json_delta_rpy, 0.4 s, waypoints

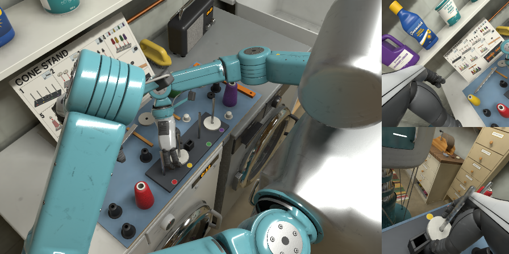R 417 54 42, -25 -14 -96, -50 87 0, 50, tips 15 14 125, 21 79 125, 4 80 125. L 383 294 429, 0 0 -100, -100 0 0, 96, tips 15 12 123, 21 -106 124, 4 -106 125. Base. Camera 64 435 859, 38 -47 -79, -78 -62 0

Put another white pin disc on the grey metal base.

{"right": {"position": {"x": -0.1, "y": 0.1, "z": 0.1}, "grip": 0.50, "thumb": {"thumb_x": -1.0, "thumb_y": 0.0, "thumb_z": 0.0}, "index": {"index_x": 0.0, "index_y": 0.0, "index_z": 1.0}, "middle": {"middle_x": 0.1, "middle_y": -1.1, "middle_z": -0.2}}, "left": {"position": {"x": -0.1, "y": 0.1, "z": 0.2}, "rotation": {"roll": 0.1, "pitch": 0.0, "yaw": 0.1}, "grip": 0.89, "thumb": {"thumb_x": 0.0, "thumb_y": -11.0, "thumb_z": 1.0}, "index": {"index_x": 0.0, "index_y": 11.0, "index_z": 1.0}, "middle": {"middle_x": 0.0, "middle_y": 11.0, "middle_z": 0.0}}, "base": {"forward": -0.2, "left": -0.3, "turn_left": 0.0}}
